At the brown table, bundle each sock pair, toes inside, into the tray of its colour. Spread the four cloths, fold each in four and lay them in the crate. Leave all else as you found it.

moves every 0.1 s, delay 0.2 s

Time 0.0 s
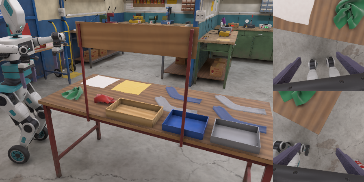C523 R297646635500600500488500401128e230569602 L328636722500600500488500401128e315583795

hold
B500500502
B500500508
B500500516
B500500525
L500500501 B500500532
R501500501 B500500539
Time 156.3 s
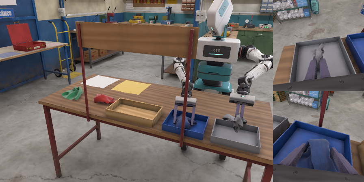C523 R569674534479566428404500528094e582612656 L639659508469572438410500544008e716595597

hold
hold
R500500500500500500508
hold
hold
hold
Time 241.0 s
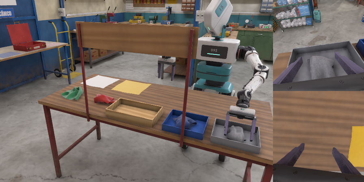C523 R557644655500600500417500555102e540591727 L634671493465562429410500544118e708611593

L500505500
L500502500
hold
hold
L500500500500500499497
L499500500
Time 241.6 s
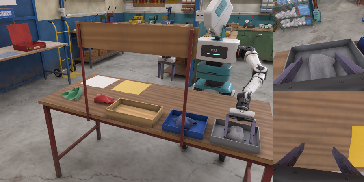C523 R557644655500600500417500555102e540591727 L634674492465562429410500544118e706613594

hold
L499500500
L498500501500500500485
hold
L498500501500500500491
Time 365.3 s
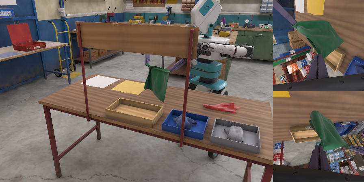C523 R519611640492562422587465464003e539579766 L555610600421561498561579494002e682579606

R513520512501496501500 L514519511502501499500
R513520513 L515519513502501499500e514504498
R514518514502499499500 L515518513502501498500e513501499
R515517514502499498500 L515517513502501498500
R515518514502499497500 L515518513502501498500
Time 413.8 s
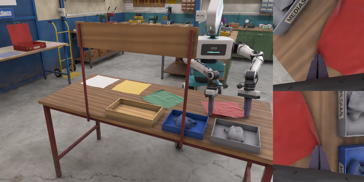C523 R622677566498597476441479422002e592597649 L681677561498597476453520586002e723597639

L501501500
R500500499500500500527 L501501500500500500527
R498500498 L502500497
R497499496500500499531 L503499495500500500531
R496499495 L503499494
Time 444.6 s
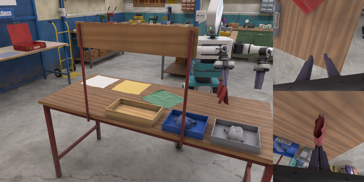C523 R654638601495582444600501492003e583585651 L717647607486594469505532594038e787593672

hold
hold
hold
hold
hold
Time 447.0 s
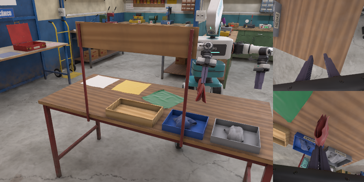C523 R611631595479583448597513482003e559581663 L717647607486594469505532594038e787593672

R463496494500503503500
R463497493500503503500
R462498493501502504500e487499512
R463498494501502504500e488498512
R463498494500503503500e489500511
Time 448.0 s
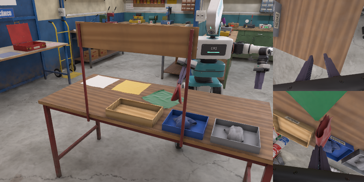C523 R568628588464581454593527473003e545582676 L717647607486594469505532594038e787593672

R462500490501503505500
R461500489501502505500
R461500489501502505500
R461500490500503505500e500500500
R462500490500503505500e501497500
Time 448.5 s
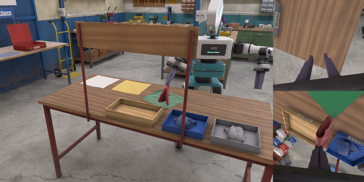C523 R546628582454578458589535470003e543583678 L717647607486594469505532594038e787593672

R462500491500502505500e501500498
R462500491501502505500
R462501493501503505500
R463501494500503505500
R464501496500502505500
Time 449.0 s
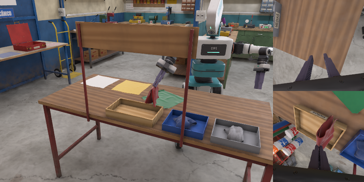C523 R525629578446575462583543466003e544584677 L717647607486594469505532594038e787593672

R464501498501502505500
R464501500501503505500
R465502502500502505500
R465504505500501505500
R466506507501501504500
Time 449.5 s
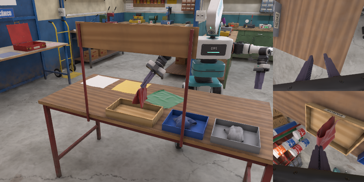C523 R505629577438570466578551463003e545586675 L717647607486594469505532594038e787593672

R469509507501500504500
R474510506500499504500
R480509506e494501507
R487506505500500501500
R494502502
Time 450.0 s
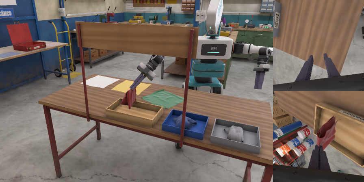C523 R488634580433566467574557463003e543589677 L717647607486594469505532594038e787593672

hold
R500500500
hold
hold
hold
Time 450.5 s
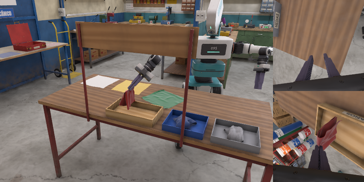C523 R485635581432566467573557463003e542589678 L717647607486594469505532594038e787593672

hold
hold
hold
hold
hold
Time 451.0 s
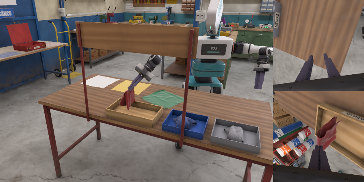C523 R485635581432566467573557463003e542589678 L717647607486594469505532594038e787593672

hold
hold
hold
hold
hold
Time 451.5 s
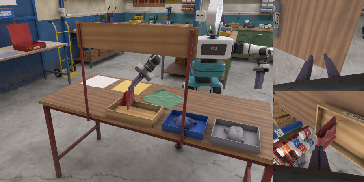C523 R485635581432566467573557463003e542589678 L717647607486594469505532594038e787593672

hold
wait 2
R498503500500499501500
R496506500499499501500
R493509500498498501500
R490510499498498502500
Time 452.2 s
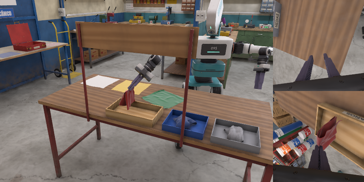C523 R485635581432565466573558464003e542589678 L717647607486594469505532594038e787593672

R488510500497497503500
R486511502497497503500
R485510504498498502500
R484507505
R483505507499499500500
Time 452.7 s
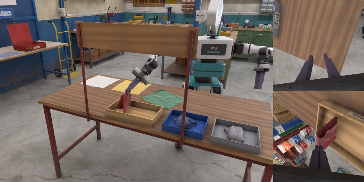C523 R479641582431561461573559464003e539592682 L717647607486594469505532594038e787593672

R483504508
R482504508
R483503508
R485502507
R487501506
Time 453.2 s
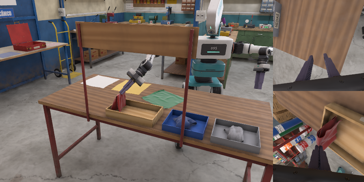C523 R470644585432560459573558465003e537594685 L717647607486594469505532594038e787593672

R490500505
R493500504
R496500502
hold
hold
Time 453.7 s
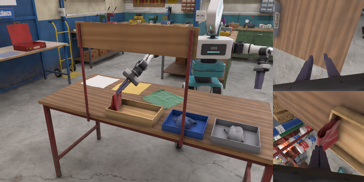C523 R464645589432560459573559465003e536595686 L717647607486594469505532594038e787593672

hold
hold
hold
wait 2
R503501499501501500500
R505501498
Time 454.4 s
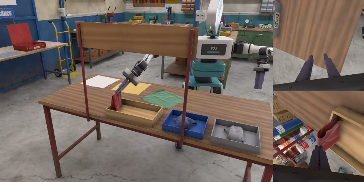C523 R463645589432560459573559465003e536595686 L717647607486594469505532594038e787593672

R508502496500501499500
R512503494500501498500
R515504493
R516505493501501499500
R516506493501502499500
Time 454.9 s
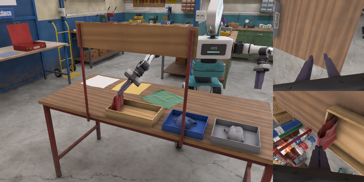C523 R468646587432562460573557464003e538595684 L717647607486594469505532594038e787593672

R516506493501501499500
R516507493501501499500
R515509494501501500500
R514511494502500501500
R513511495502500501500
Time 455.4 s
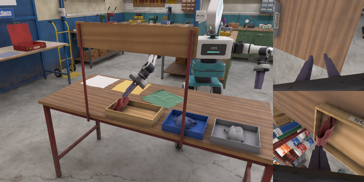C523 R477650583432564463574557463003e540596680 L717647607486594469505532594038e787593672

R512512495502501502500
R511513495
R511514495501500502500
R510514496502501502500
R510514495502501502500
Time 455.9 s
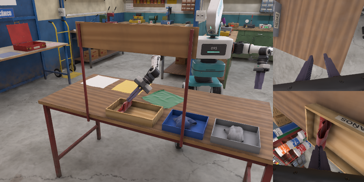C523 R483656580430563465572560464003e544599676 L717647607486594469505532594038e787593672

R510514495502501502500
R509515496502500502500e510505492
R509515496501500503500e510505491
R509514497501501502500
R509515497502501502500
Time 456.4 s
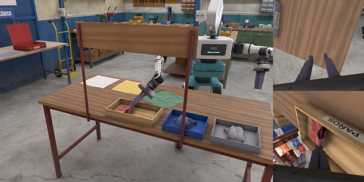C523 R489665577427561468569564466003e549603670 L717647607486594469505532594038e787593672

R507515497
R506513497502501501500
R505509498
R504506498
R503506498
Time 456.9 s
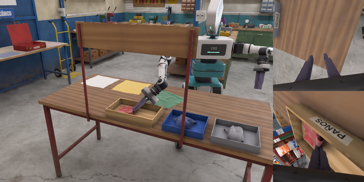C523 R492672575426560472567567467003e556608665 L717647607486594469505532594038e787593672

R502505498500500502500
hold
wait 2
R502504499499501501500
R502504499498501500500
R502503498497500498500
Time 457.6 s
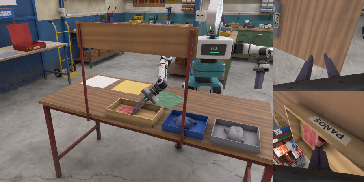C523 R493672575427562471568566467003e557608664 L717647607486594469505532594038e787593672

R502503498497500496500
R502502499496501493500
R502501499495500491500
R502502499495499491500
R501502499496500492500
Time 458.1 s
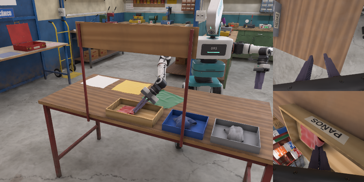C523 R494673575431565469572559463003e555607666 L717647607486594469505532594038e787593672

R501502499497500493500
R502503499498500495500
R502503499499499497500
hold
hold
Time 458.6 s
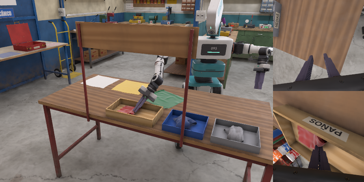C523 R494673574439570464578547460003e551606670 L717647607486594469505532594038e787593672

R502502499500500499518
R503500499500500499521
R504500498
R503499499500500499517
R504497498
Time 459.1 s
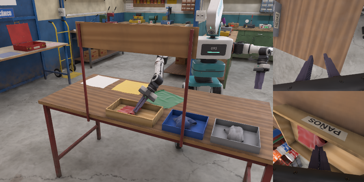C523 R495673574440571463579547460009e550606670 L717647607486594469505532594038e787593672

R503496498
R505494498
R508492497
R511489497
R514485496
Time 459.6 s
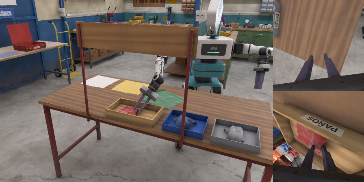C523 R497671573440571463579546460026e550605670 L717647607486594469505532594038e787593672

R512483499499501497500
R508483503497503494503
R506483506496504490500
R506484508495505487506
R505484510494505486500
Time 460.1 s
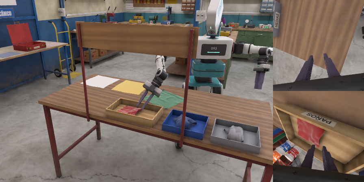C523 R503663572443573463580542457026e548601671 L717647607486594469505532594038e787593672

R504486512495505486508
R502486515495505487500e484490520
R501487517495505487500
R499487520494505486500
R497488522494505486504
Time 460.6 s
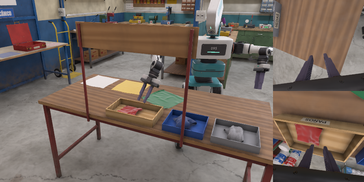C523 R506655578458581459583516446034e540596681 L717647607486594469505532594038e787593672

R494489522495504488500
R493492521496504489500
R494495517497503492500
R495496512498502494500
R497498507
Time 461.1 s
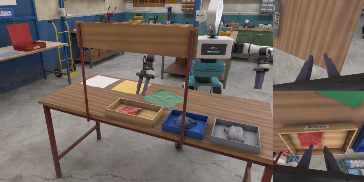C523 R504648590474585453578490439038e531594696 L717647607486594469505532594038e787592672

hold
hold
hold
hold
R502500495500499501500
R504501489501498502500
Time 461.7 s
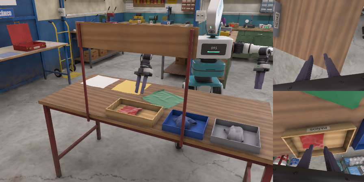C523 R502647594478585452577485438038e530594700 L717647607486594469505532594038e787592672

R506503483501497504500
R508504478501496505500
R509506475501495506500
R509509474502494506500
R508511476502494506500
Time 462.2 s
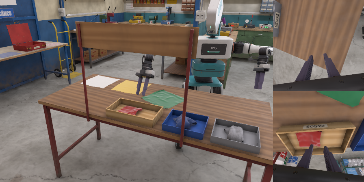C523 R505648587476584452580490441038e533595693 L717647607486594469505532594038e787592672

R508512478501493507500
R506514480501493507500
R505515483501494507500
R504516486500496505500
R502517489500497503500
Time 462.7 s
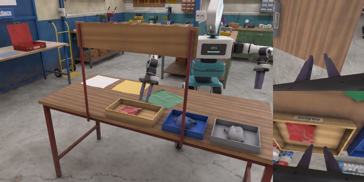C523 R509655574472583452587502452038e540597680 L717647607486594469505532594038e787592672

R501521491500499502500
R502524492499500501500
R501524493
R500522496
R501518498e504505498
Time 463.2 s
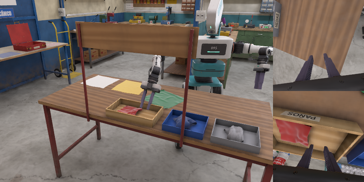C523 R511666567469582451589507456038e546602674 L717647607486594469505532594038e787592672

R500512499499500501500
R500505499
hold
hold
hold
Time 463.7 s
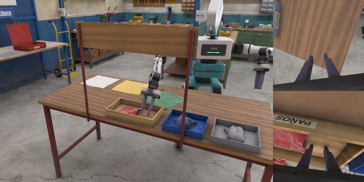C523 R511674566468581450589507455038e548606672 L717647607486594469505532594038e787593672

R498500501
R496500502
R494500503
R492501503
R490501504
R490500505
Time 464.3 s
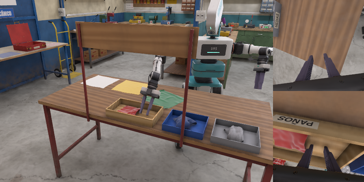C523 R509674567468581450589507456038e548606672 L717647607486594469505532594038e787593672

R489500506500500499500
R489500506
R489500505
R489500505
R490500505
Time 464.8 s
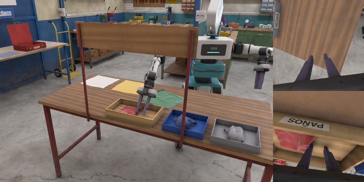C523 R504674570469581450589506456038e546606674 L717647607486594469505532594038e787593672

R492500504
R494500503
R495500502
hold
hold
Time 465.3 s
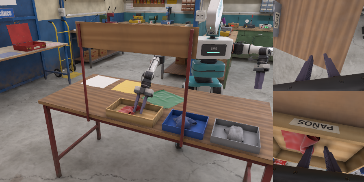C523 R499674572469581450589506456038e545607675 L717647607486594469505532594038e787593672

hold
hold
R502500499
R505500498
R508500496
R510500495500500501500
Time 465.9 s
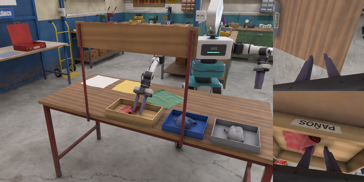C523 R498674572469581450589506456038e545607675 L717647607486594469505532594038e787593672

R512500494
R512500494
R512500495
R511500496
R508499497
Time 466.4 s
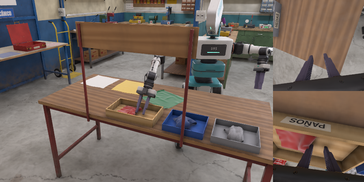C523 R504674569469581450589507455038e546606674 L717647607486594469505532594038e787593672

R506498497
R505495498
R504492498
R503488499
R504485499
